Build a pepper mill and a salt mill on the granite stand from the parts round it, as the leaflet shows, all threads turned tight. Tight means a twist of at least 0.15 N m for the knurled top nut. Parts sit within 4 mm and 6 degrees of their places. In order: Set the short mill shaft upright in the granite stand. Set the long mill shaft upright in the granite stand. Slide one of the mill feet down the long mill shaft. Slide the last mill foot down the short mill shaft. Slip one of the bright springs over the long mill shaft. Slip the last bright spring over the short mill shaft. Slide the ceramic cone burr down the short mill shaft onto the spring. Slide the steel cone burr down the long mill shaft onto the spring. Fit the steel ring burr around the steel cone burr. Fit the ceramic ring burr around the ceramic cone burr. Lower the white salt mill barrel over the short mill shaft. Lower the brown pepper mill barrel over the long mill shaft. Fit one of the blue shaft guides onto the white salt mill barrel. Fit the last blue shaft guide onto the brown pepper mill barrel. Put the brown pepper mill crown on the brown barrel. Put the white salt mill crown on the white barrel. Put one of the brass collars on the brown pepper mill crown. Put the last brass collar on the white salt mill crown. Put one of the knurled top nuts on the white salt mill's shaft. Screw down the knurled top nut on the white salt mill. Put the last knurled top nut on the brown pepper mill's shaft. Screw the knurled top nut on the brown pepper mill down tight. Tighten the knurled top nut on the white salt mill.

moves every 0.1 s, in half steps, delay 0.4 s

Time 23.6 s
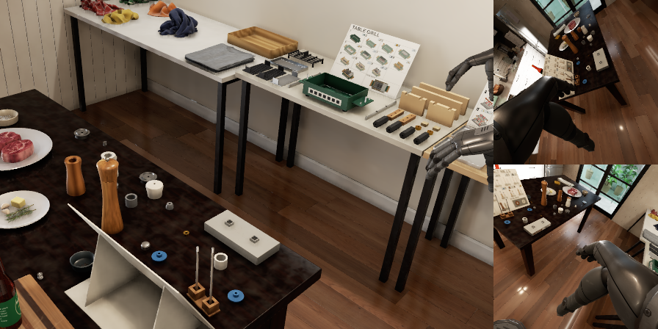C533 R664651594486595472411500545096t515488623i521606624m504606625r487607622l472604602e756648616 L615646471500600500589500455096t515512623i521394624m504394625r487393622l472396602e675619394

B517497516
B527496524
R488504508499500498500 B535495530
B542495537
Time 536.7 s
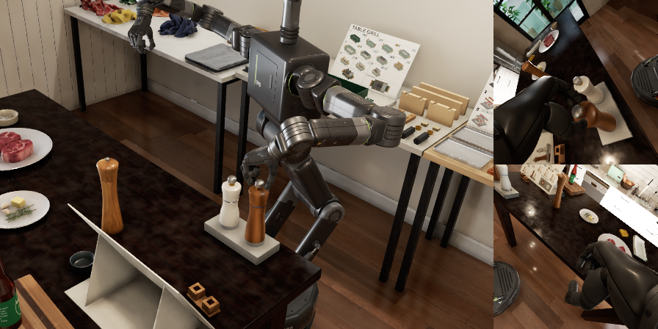C533 R415693747523597489458500409015t517526607i518568607m506544574r490540566l479539560e471676814 L520710555500600500579500439033t516477624i524429626m506429625r490459561l478461557e603671574

Lr500501501
hold
hold
hold
L498500501
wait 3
Li500501500m500501500
hold
hold
L501496502
L501496502500490500500
L500496500500456500500
L500500500500424500500
L501498502500408500500
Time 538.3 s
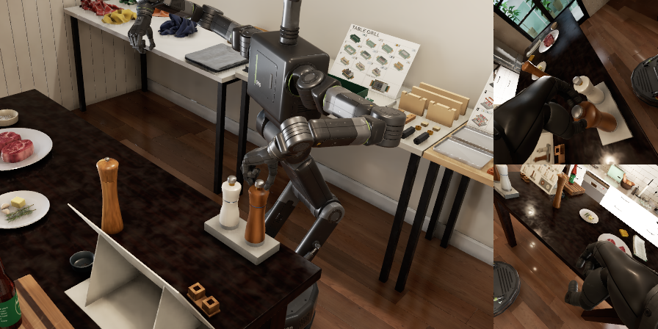C533 R415693747523597489458500409015t517526607i518568607m506544574r490540566l479539560e471676814 L520710555500600500579500439032t515477624i524430626m506430625r490460566l478461559e603671574

L499498503501406502500
L498498501501406502500
L497498499501410502500
L497498499500414500500
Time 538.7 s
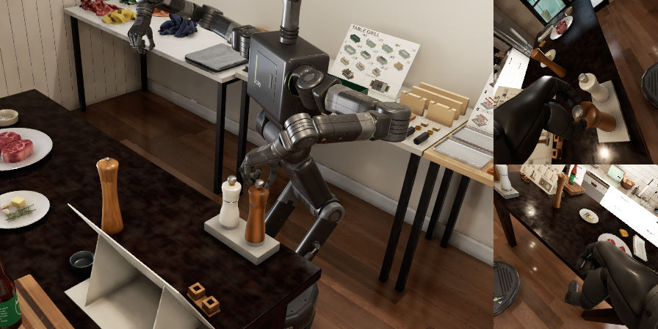C533 R415693747523597489458500409015t517526607i518568607m506544574r490540566l479539560e471676814 L520710555500600500595500470032t515477624i524430626m506430625r490460566l478461559e612665580

L496500499500420500500
L496500499501442502500
hold
hold
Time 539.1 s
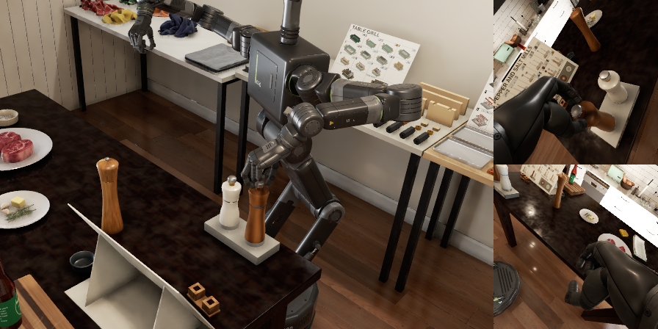C533 R415693747523597489458500409015t517526607i518568607m506544574r490540566l479539560e471676814 L520709555500600500594500534032t515477624i524430626m506430625r490460566l478461559e616653587

L499500498500500500500t500499500i500502500
Lt500495500i500506500m500504501
Li500506500
Lt500495500i500507500m500505500
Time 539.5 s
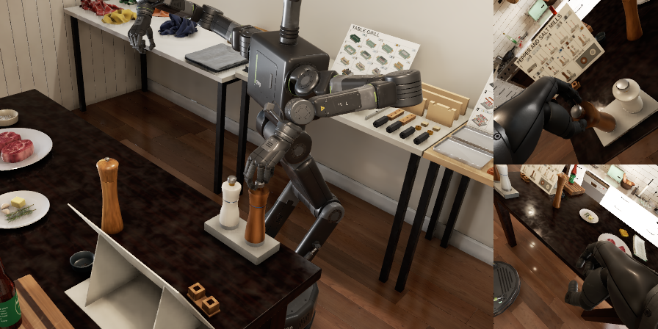C533 R415693747523597489458500409015t517526607i518568607m506544574r490540566l479539560e471676814 L519709556499600500579501562032t515477624i524430626m506430625r490460566l478461559e615648588

Lt500496500i500507500m500506500
Lt500498500i500505500m500506500
Li499504499m500501499
Lt501483495i498509497m500506497r500500499l501500499
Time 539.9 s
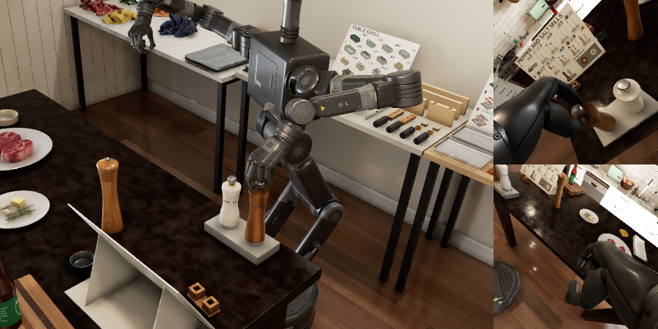C533 R415693747523597489458500409015t517526607i518568607m506544574r490540566l479539560e471676814 L520710555499600500578501562023t515472624i524436626m506434626r490460566l478461559e615648588

Lt503470488i497515494m500512493r500500497l501499497
Lt504463483i497519492m499516492
Lt503465484r500500497l501500497
L500498500500512500500t502467485m500518491r500500497l500500498
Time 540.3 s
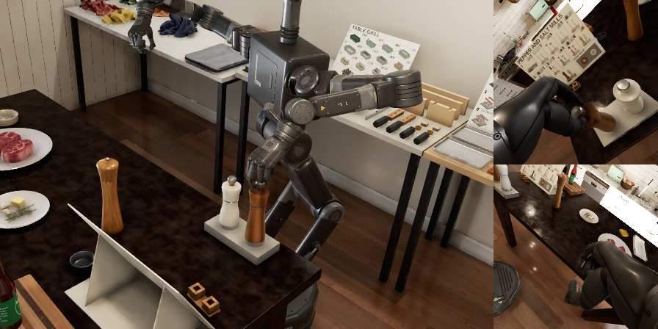C533 R415693747523597489458500409015t517526607i518568607m506544574r490540566l479539560e471676814 L520709555499600500578501562018t515472625i524440626m506437625r490460565l478461559e615648588

L500498500500526500500i496513495m501520491l500500498
L499498498500538500500t501469486r500500497l500499498
L499498498500542500500
L499498498500542500500t498469486i496514494r500499497l500499498
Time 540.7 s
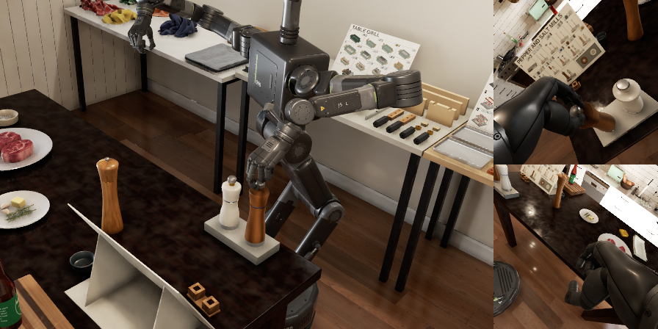C533 R415693747523597489458500409015t517526607i518568607m506544574r490540566l479539560e471676814 L519710556499600500579501562011t517466623i525445624m504436625r490460562l479460556e615648588

L497498499499542498500
L497498499499532498500
Lt495470486r500499499l500499499
L500498500500504500500
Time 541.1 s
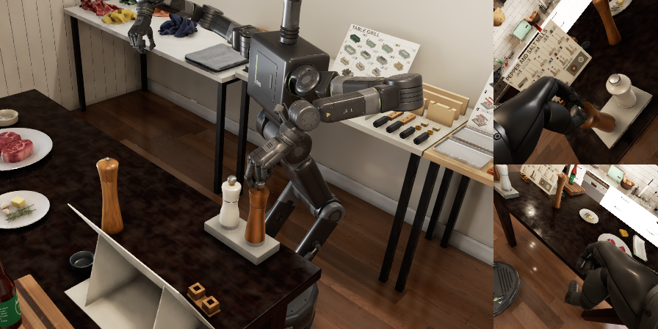C533 R415693747523597489458500409015t517526607i518568607m506544574r490540566l479539560e471676814 L520710556499600500592501540011t521466623i525444625m505438625r490460559l479460553e616651588

Lt493470486
Lr499499499
Lt497476490i496512495m500515493
Lt497490497i498504498m500506498r500499500
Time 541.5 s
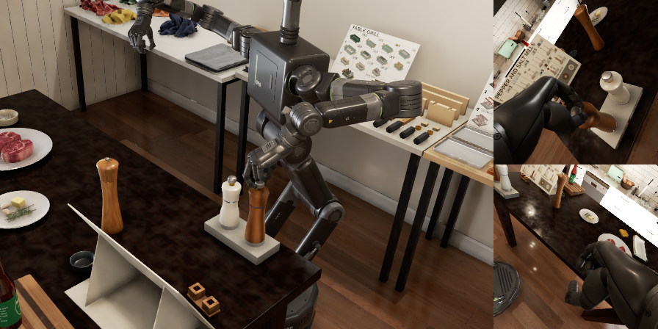C533 R415693747523597489458500409015t517526607i518568607m506544574r490540566l479539560e471676814 L520710555499600500597501523010t522466623i525444625m505438625r490458557l478458551e616655586

Lt500501500i501500500m501500500r501501500
Lt500501500i501499500m501499500
Lt500501500i500499500m500498500
Lt499501500i499498500m500498500
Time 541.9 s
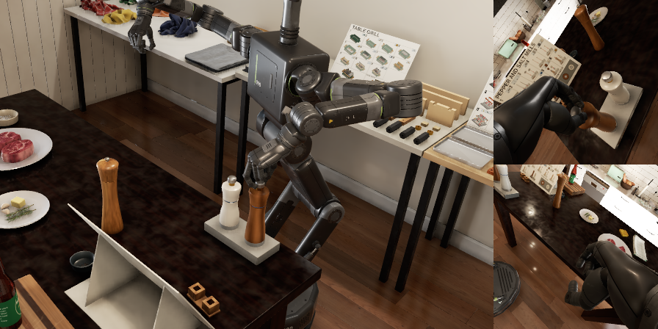C533 R415693747523597489458500409015t517526607i518568607m506544574r490540566l479539560e471676814 L520710556499600500597501524011t522466623i524443625m504438625r490458556l478458551e616655586

Lt498504500i500494500m500495500r500500501l500501501
Lt495509500i500487499m501491499r500501502l501502503
L497500499t494508500i499490499m501494499r499501505l501503504
Lt496504500i499494500m501498500l501501505
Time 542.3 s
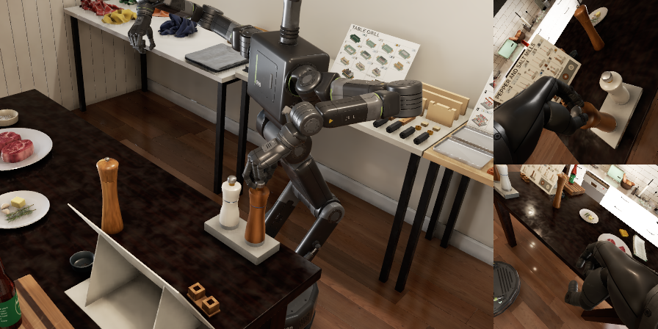C533 R415693747523597489458500409015t517526607i518568607m506544574r490540566l479539560e471676814 L520709556499600500597501523016t522469624i525441625m505435626r491459556l478458551e616655586

Lt498501500m501502500
Lt499500500r500500502l500500503
Li499501500r500500502
Lr500500502l500500502
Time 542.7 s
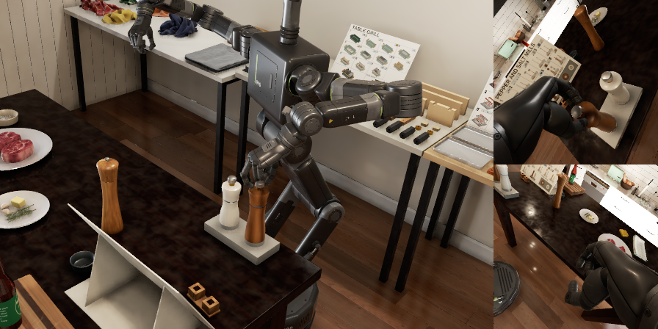C533 R415693747523597489458500409015t517526607i518568607m506544574r490540566l479539560e471676814 L520709555499600500597501523033t517477624i525430625m506428625r490460560l479461555e616655586

Lr500500502
Lr500500502
Lr500500502
hold
Lt499496500i500504500m500504500
hold
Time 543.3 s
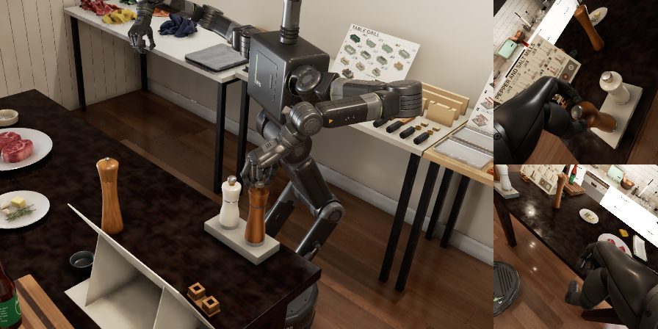C533 R415693747523597489458500409015t517526607i518568607m506544574r490540566l479539560e471676814 L520709555499600500597501523033t516477624i523430625m506430625r490460565l478461559e616655586

Li500504500m500504500
Lt500497500i500504500m500504500
Lt500497500i500504500m500504500
Lt500497500i500504500m500504500
Lt500502500i500504500m500499500
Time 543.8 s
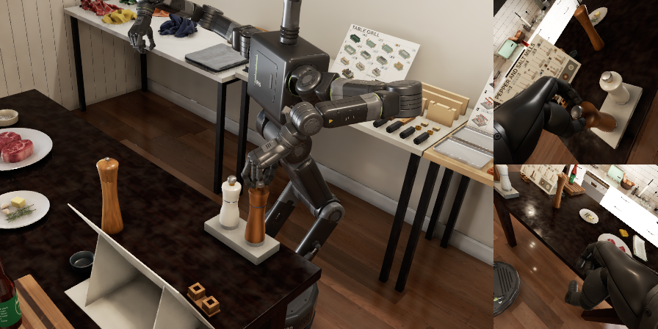C533 R415693747523597489458500409015t517526607i518568607m506544574r490540566l479539560e471676814 L520709555499600500597501523025t515474624i523434625m506433625r490460566l479461559e616655586

Li500504500m500499500
Lt500499500i500501500m500501500
Lt501487497i499504498m500507498r500500499l500500499
Lt502478494i498509497m499511496r500500497l501500497
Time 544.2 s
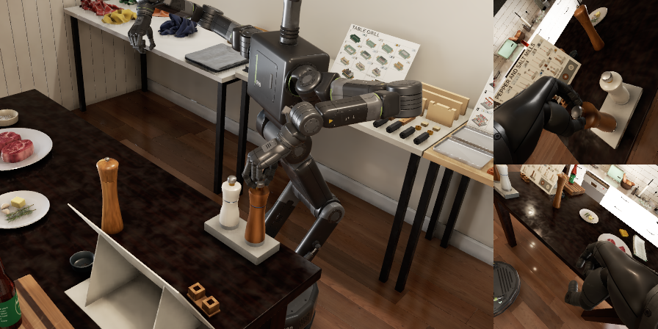C533 R415693747523597489458500409015t517526607i518568607m506544574r490540566l479539560e471676814 L520709555499600500597501523021t515473624i524438625m506436625r490460566l479461559e616655586

Lt502482495i499508497m499509496
L500498500500508500500t502480494i499509497m499511496r500500497l501499497
L500498500500522500500t502477492i498511496m500513495r500500497
L497500499500534500500t502476491m500513494l500500498
L497500499500540500500t502475491i498512496m500515494r500500497l500500498
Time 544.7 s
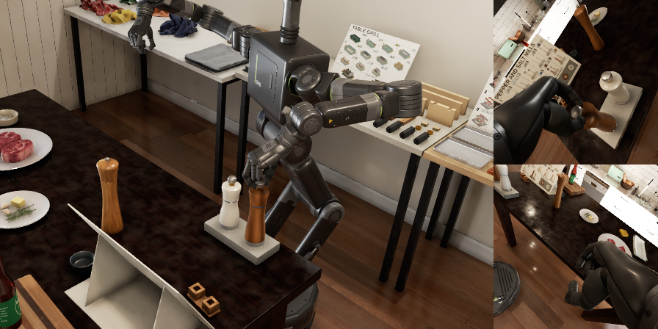C533 R415693747523597489458500409015t517526607i518568607m506544574r490540566l479539560e471676814 L520710555499600500597501523018t515471624i523440625m506436625r490460565l479461558e616655586

L499498498500542500500t501476492m500514494l500500498
L499498498500542500500r500499497l500499498
L497500499500536500500t498474490i498513495l500499498
Lt497471488i497515494m499514493r500499498
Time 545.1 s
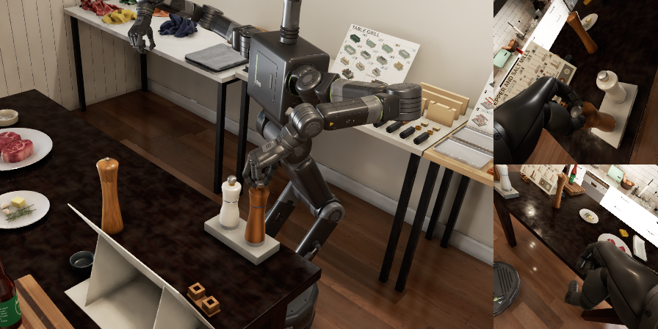C533 R415693747523597489458500409015t517526607i518568607m506544574r490540566l479539560e471676814 L520710556499600499600501507016t516470624i523441625m506437625r490460561l479460555e615659584

Lt497468486i497516493m499515493r500499499l500499499
Lt496467485i497517493m499516492r500499499
hold
Lt498474489i498513495m499513494r500499499
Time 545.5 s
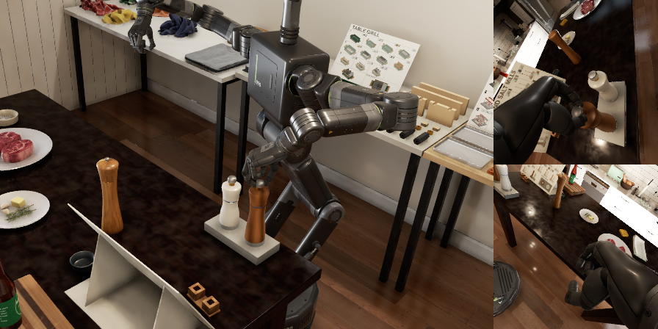C533 R415693747523597489458500409015t517526607i518568607m506544574r490540566l479539560e471676814 L520709555499600500598501483015t520469624i524441625m507439625r490459558l478459552e613663581

Lt498489497i499505498m500505498
Lt500501500i499500500m500499500r500501500
Lt500501500i499499500r500501501
Lt499501500i500498500m500498500
Lt499502500i500498500m500498500
Lt499504500i500494500m500495500r500500501l500501501
Lt497507500i500492500m500494500r500502503l501502503
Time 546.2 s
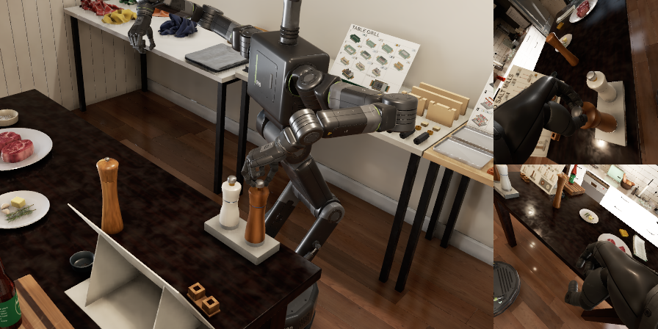C533 R415693747523597489458500409015t517526607i518568607m506544574r490540566l479539560e471676814 L520709555499600500598501480017t520471624i524440625m506438625r490458556l478458551e612663581

Lt496504500r500501506l500501502
Ll500501505
Lm500499500l500501504
Lt499500500r500500502l500500503
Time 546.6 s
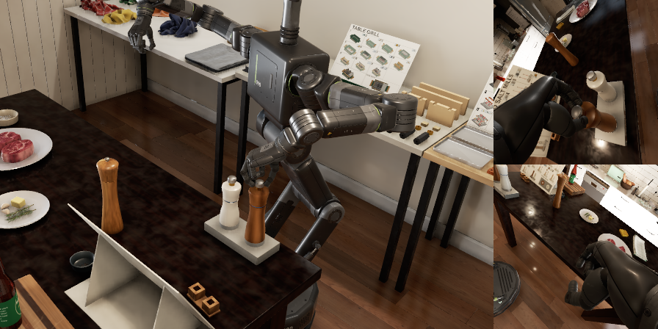C533 R415693747523597489458500409015t517526607i518568607m506544574r490540566l479539560e471676814 L520710555499600500598501480027t519475624i523433625m506432625r491459558l478459553e612663581

Lr500500502l500500502
Lr500500502
Lr500500502
Ll501501501
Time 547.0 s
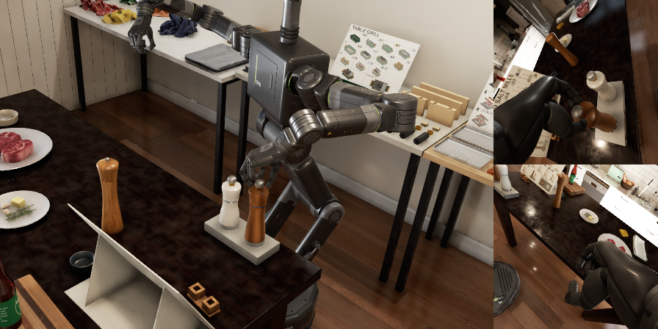C533 R415693747523597489458500409015t517526607i518568607m506544574r490540566l479539560e471676814 L520710555499600500598501480032t516477624i524430625m506430625r490460565l478460558e612663581

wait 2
Lt499495500i500504500m500505500
hold
Li500504500m500505500
Lt500496500i500504500m500505500
Lt500496500i500504500m500505500
Lt500501500i500504500m500501500
Li500505500m500499500
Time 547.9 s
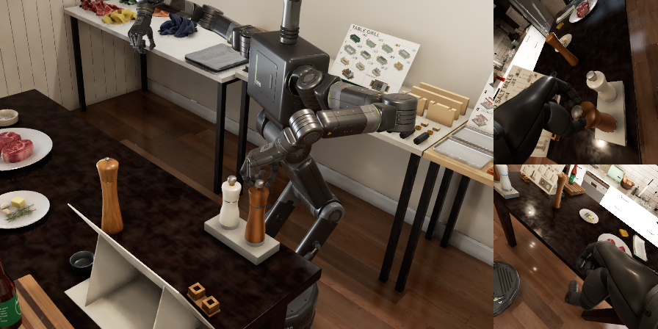C533 R415693747523597489458500409015t517526607i518568607m506544574r490540566l479539560e471676814 L520710555499600500598501480025t515473624i524434625m506434625r491460566l479461559e612663581

Li500505500
Lt501495499i500501499m500503499
Lt502484496i499504498m500508497r500499498l500499498
Lt502480494i499506497m500509496r500500497l501500497
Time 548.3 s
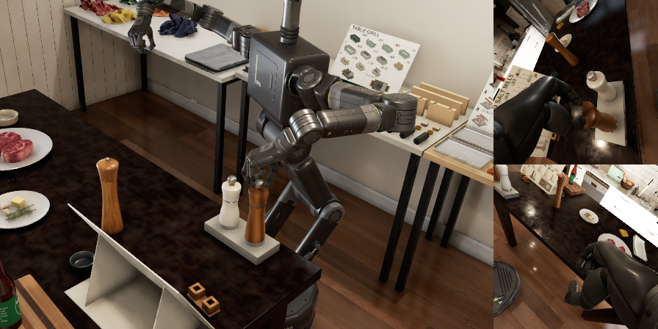C533 R415693747523597489458500409015t517526607i518568607m506544574r490540566l479539560e471676814 L520710555499600500598501480021t515473625i524437625m506437626r491460566l479461559e612663581

Lt502479494i498509497m499510496l501500497
L500498500500508500500t502477492i498511496m499511495r499500497l501500497
L500498500500524500500t502476492i498512496m499512495r499500497
L497498499500536500500r500500497l500500498
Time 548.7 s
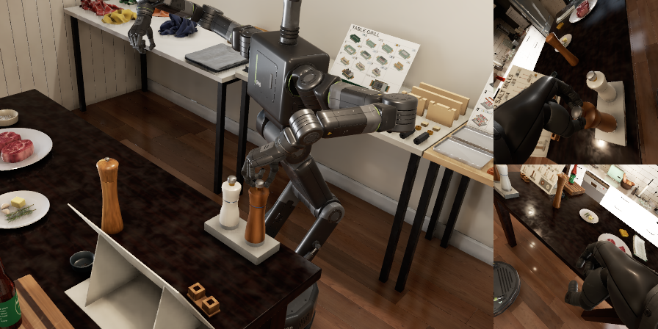C533 R415693747523597489458500409015t517526607i518568607m506544574r490540566l479539560e471676814 L520710555499600500598501480018t515471624i524439625m507438625r491459565l479461558e612663581

L497498499499542498500t501475490i498513495m500513494r500500497l500500498
L498498501499542498500t499471488i497515494m500513494l500500498
L498498501500542500500t498468486i497517493m499515493r500499497l500499498
L498498501500534500500t497467486i497518493
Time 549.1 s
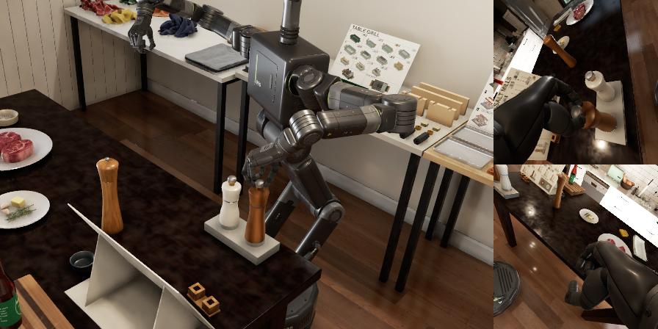C533 R415693747523597489458500409015t517526607i518568607m506544574r490540566l479539560e471676814 L520710555499600499597501474016t516470624i524439625m506438625r490460562l479461555e612664580

L498498501500520500500t496468486l500499499
Lt495469486m501516492r500499499l500499499
hold
Lt493470486r499499499l500499499
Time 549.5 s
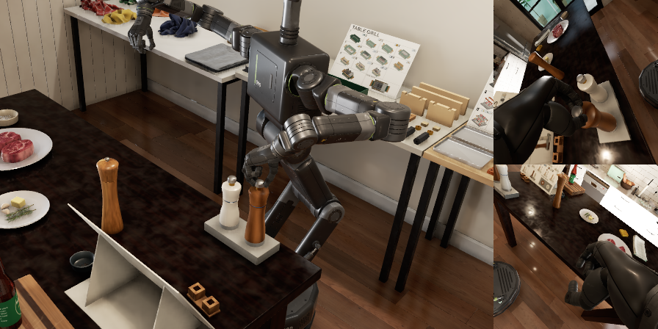C533 R415693747523597489458500409015t517526607i518568607m506544574r490540566l479539560e471676814 L520710555499600499585500448015t520469624i524439625m506439625r490460558l479460553e606668575

Lt497476490i497513495m501513494
Lt497490497i499505498m500505498r500499500
Lt500501500i500499500m499500500r501500501l500501501
Li500499500m500499500
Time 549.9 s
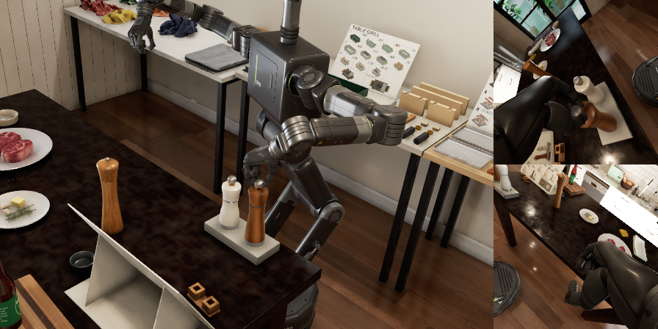C533 R415693747523597489458500409015t517526607i518568607m506544574r490540566l479539560e471676814 L520710555499600500581500441013t521467624i525441625m505439625r490459557l478459551e604670574

Lt499501500i500499500m500498500r500501500
Lt499501500i500498500m500498500
Lt498504500i500494500m500495500r500501501
Lt495507500i499492500m501492500r500501502l501501504
Lt494506500m502494500r500501506l501501503
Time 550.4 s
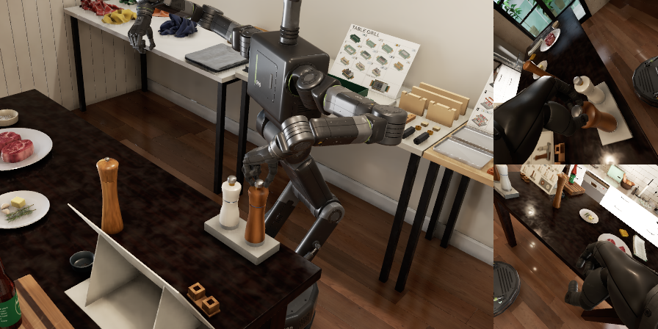C533 R415693747523597489458500409015t517526607i518568607m506544574r490540566l479539560e471676814 L520710555499600500580500441017t522470624i525439625m504438625r491458557l478459552e604670574

Lt496503500m502498500r500500504l501502503
Lm501500500r500500503l500501504
Lt499500500r500500502
Ll500499503
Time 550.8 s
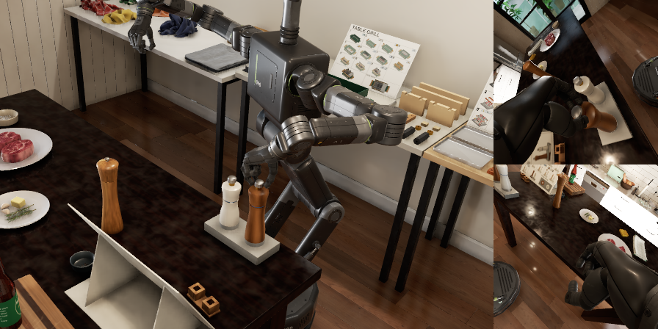C533 R415693747523597489458500409015t517526607i518568607m506544574r490540566l479539560e471676814 L520710555499600500580500440029t519475624i524432625m505431625r491460559l478460554e604670574

Lr499500502
Lr499500502
hold
Lr500500501
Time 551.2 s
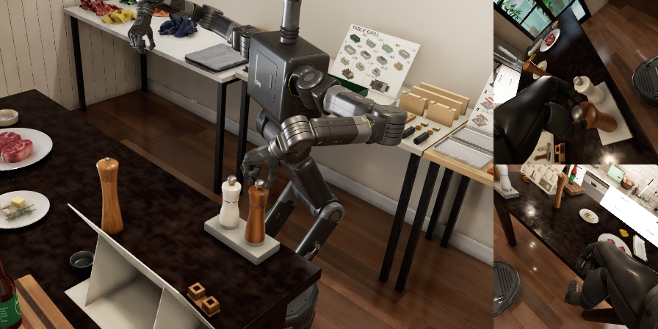C533 R415693747523597489458500409015t517526607i518568607m506544574r490540566l479539560e471676814 L520710555499600500580500440032t516477624i524430625m506430625r491460563l478461558e604670574

hold
L500494500
L500486500
L499470498
L497454499
L498448501
L498458501
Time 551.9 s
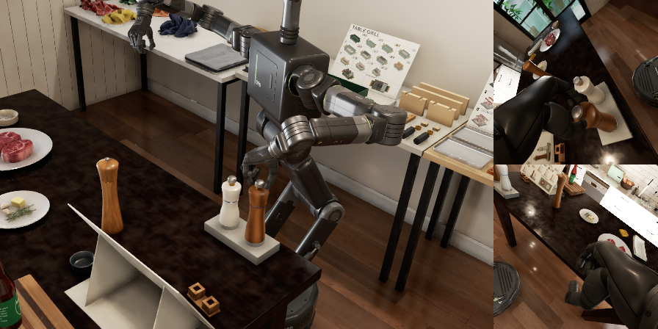C533 R415693747523597489458500409015t517526607i518568607m506544574r490540566l479539560e471676814 L520709555499600500580500440032t516477624i524430625m506430625r490460566l479461559e604670574

L500474500
L500488500
hold
hold
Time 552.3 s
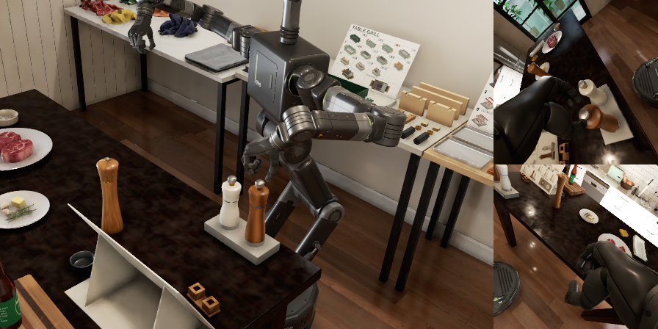C533 R415693747523597489458500409015t517526607i518568607m506544574r490540566l479539560e471676814 L520701555499600499580500440032t516477624i524430625m506430625r490460566l479461559e602671573

Li500499500
Lt499503501i499495502m500503499
Lt499513502i497484503m499516488
Lt500525501i495475501m499523472
Lt500529498i493473497m500521457
Lt500522497i494481496
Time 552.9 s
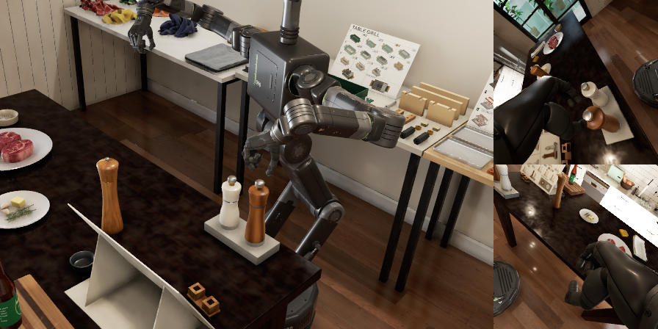C533 R415693747523597489458500409015t517526607i518568607m506544574r490540566l479539560e471676814 L520698555499600500580500440032t516477624i524430625m506430625r490460566l479461559e602671573

Lm501503483
Lm501501494
Lm500500495
Lt501498501i500502501
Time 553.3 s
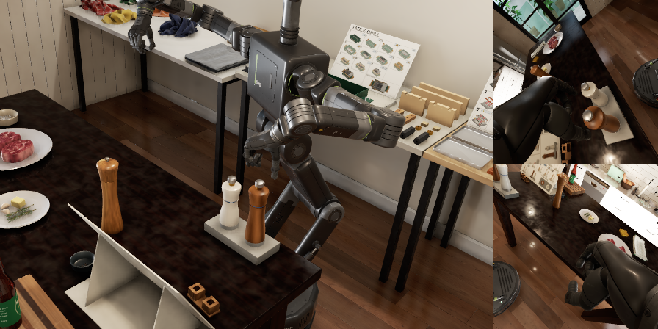C533 R415693747523597489458500409015t517526607i518568607m506544574r490540566l479539560e471676814 L520698555499600500580500440057t515501626i519404627m505454595r490460566l479461559e602671573

L499498498502494499500t500493501i499508501
L499498498504488499500t500489501i500512501
L501500497508476499500t500487501i500513500
L503500497511468500500i500511500
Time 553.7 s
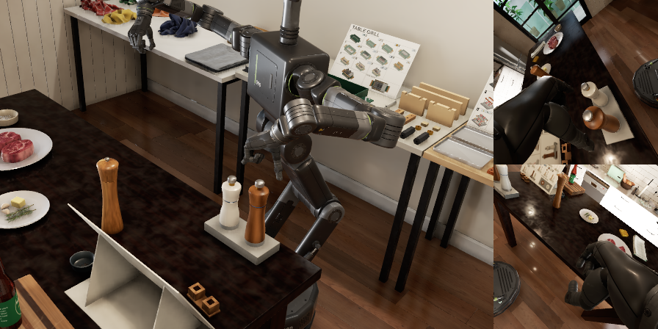C533 R415693747523597489458500409015t517526607i518568607m506544574r490540566l479539560e471676814 L520698555499600500580500440071t515512623i515396624m506457576r490460566l479461559e602671573

L505500496511462500500t500495499i500511500
L505500496511462500500t500496498i500511500
L504500494511462500500t500492499i500504500
L502500495511462500500t500490500i500504500
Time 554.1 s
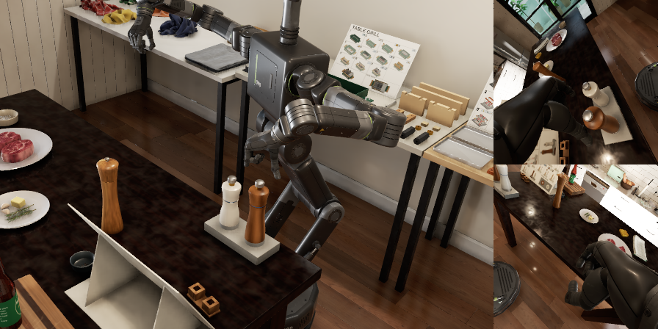C533 R415693747523597489458500409015t517526607i518568607m506544574r490540566l479539560e471676814 L520698555500600503587502450050t515499626i515411625m506457574r490460566l479461559e605669575

L502500495511462500500t500499500i500503500
L505500496513460500500t500489500i501515498m500500498r500499499l500500499
L505502496513460500500t500497500i500501500m501500500r500500501l501500500
L505502496511462500500t500496500m500500501r500500501
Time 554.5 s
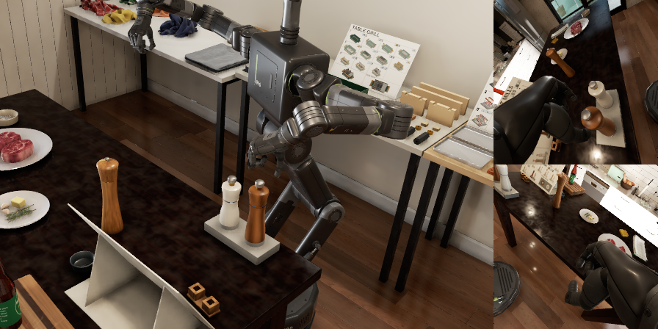C533 R415693747523597489458500409015t517526607i518568607m506544574r490540566l479539560e471676814 L521699555498599510596505472039t515493624i515421626m506457574r490460566l479461559e609666578

L505502496510462499500t500499500
L505502496510462499500t500499500
L502500495511462500500
L504502494511460500500
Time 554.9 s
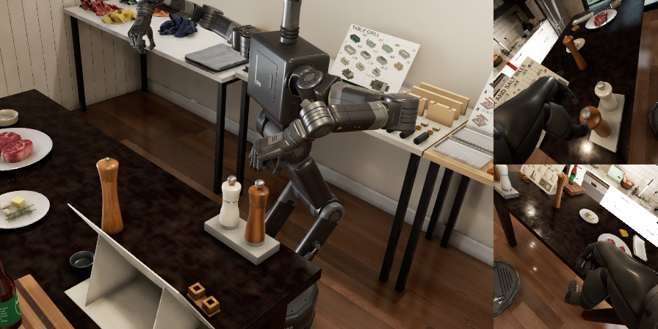C533 R415693747523597489458500409015t517526607i518568607m506544574r490540566l479539560e471676814 L522699554493598518600506503026t515484625i516428625m506457573r490460566l479461559e615662583

L505502496513462500500
L505502496513462500500
L503504497511462500500
L503504497511462500500
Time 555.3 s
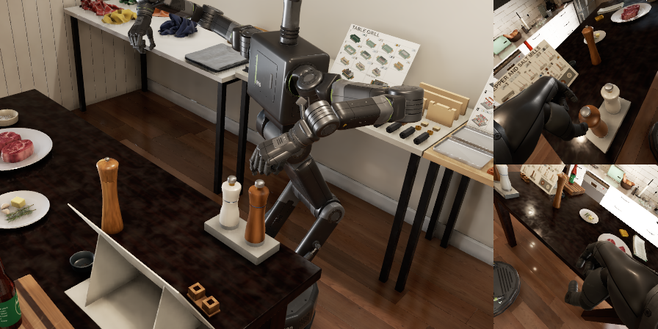C533 R415693747523597489458500409015t517526607i518568607m506544574r490540566l479539560e471676814 L523699553489597522596505526028t515483625i515424626m506457574r490460566l479461559e618658587

L504504494515468507500
L506504494519476519500
L510506492522480526500
L510508492524482528500
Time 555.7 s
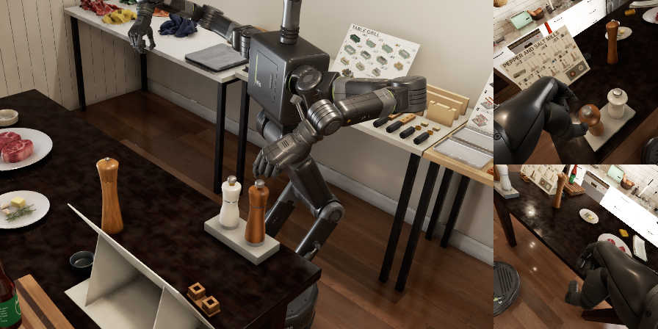C533 R415693747523597489458500409015t517526607i518568607m506544574r490540566l479539560e471676814 L524700553481595527584501555028t515483625i515424626m506457574r490460566l479461559e620651592

L510510492524482528500
L508510493524484526500
L508510493522482526500
L507512495523482528500
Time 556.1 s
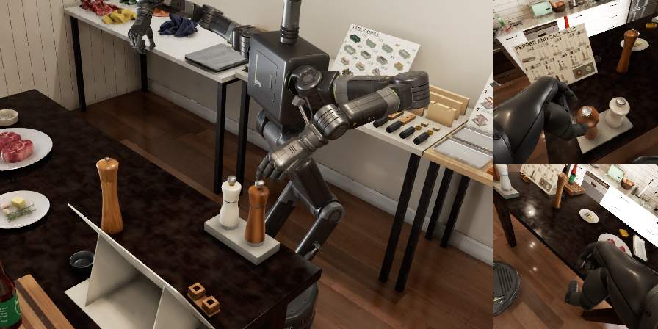C533 R415693747523597489458500409015t517526607i518568607m506544574r490540566l479539560e471676814 L525701552467588533574502567028t515483625i515424626m506457574r490460566l479461559e624653595

L505514496524482528500e522554516
L505514496524484528500e522570516
L503514497524482528500e522578520
L502514499522484526500e517578519
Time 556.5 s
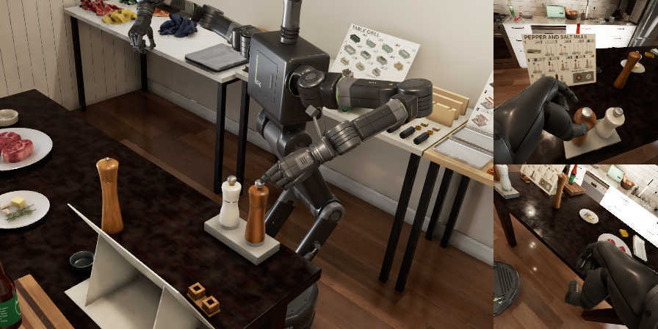C533 R415693747523597489458500409015t517526607i518568607m506544574r490540566l479539560e471676814 L527702551444571542563504578028t515483625i515424626m506457574r490460566l479461559e629662599

Re498500501 L493518505517488517500e509558514
L484520508510492511500e502538506
L474522511e497530499
L472518512e496520495
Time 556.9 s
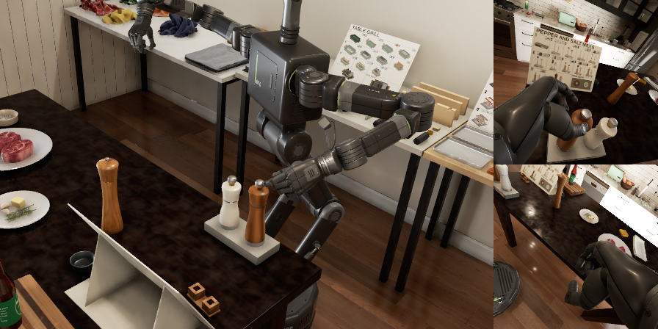C533 R415693747523597489458500409015t517526607i518568607m506544574r490540566l479539560e471676814 L527705551426551544552501585028t515483625i515424626m506457574r490460566l479461559e633677602

L476512510500500500500e495506493
L482512510e495498493
L489506506
L494502502
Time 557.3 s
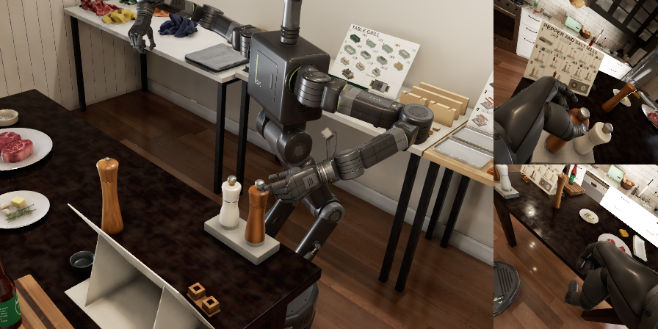C533 R415693747523597489458500409015t517526607i518568607m506544574r490540566l479539560e471675814 L524708553421542544548500588028t515483625i515424626m506457574r490460566l479461559e633684602

hold
hold
hold
L497500499
